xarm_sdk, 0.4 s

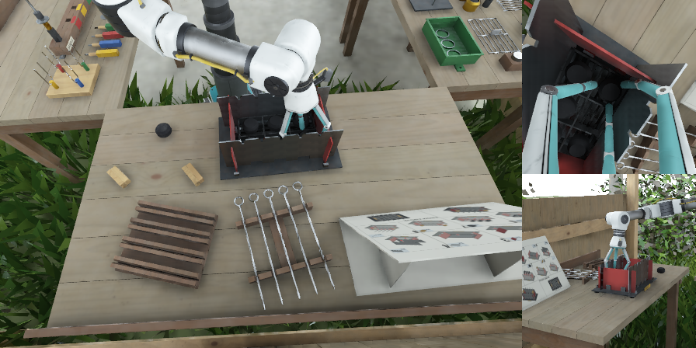R 646 60 72, 7 14 -99, 96 -28 2, 52, tips 0 -33 199, 28 16 200, -27 16 200. Base. Camera 1012 -189 697, -43 13 -89, 36 93 -4
arm.set_servo_cartesian([645.7, 59.7, 72.2, 178.6, -9.0, 74.2])
arm.set_gripper_position(251)
arm.move_thumb(0.0, -32.9, 198.8)
arm.move_index(28.4, 16.5, 199.7)
arm.move_middle(-26.8, 15.7, 199.8)
base.move(0.0, 0.0, 0.0)

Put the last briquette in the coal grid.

arm.set_servo_cartesian([640.2, 49.9, 128.3, 178.7, -8.7, 74.4])
arm.set_gripper_position(266)
arm.move_thumb(0.0, -33.4, 199.8)
arm.move_index(28.5, 16.6, 199.7)
arm.move_middle(-28.5, 16.8, 199.8)
base.move(0.1, 0.0, 0.0)
